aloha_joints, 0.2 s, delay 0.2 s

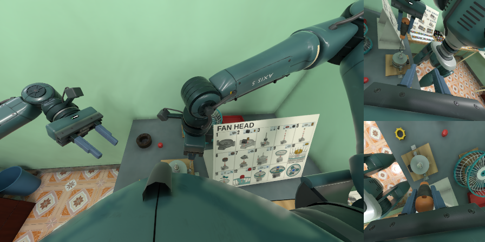R joints 111 28 -108 132 -81 72 -156, 291 -70 1023, 1 1 -100, 97 -24 1, 33. L joints 56 63 -57 109 138 -91 -67, 308 175 1072, -55 -69 -48, -83 50 24, 42. Torso joints 446. Base. Head -8 48. Camera 108 -11 1372, 66 -9 -74, -14 -99 0
[0.969, 1.101, -0.989, 1.905, 2.409, -1.593, -1.174, 0.38, 1.945, 0.489, -1.879, 2.300, -1.412, 1.256, -2.729, 0.30, 0.446, 0.000, 0.000, 0.000, -0.141, 0.836]

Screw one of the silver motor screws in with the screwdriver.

[0.969, 1.101, -0.989, 1.905, 2.409, -1.593, -1.174, 0.38, 1.926, 0.485, -1.896, 2.302, -1.445, 1.244, -2.719, 0.00, 0.446, 0.000, 0.000, 0.000, -0.141, 0.836]
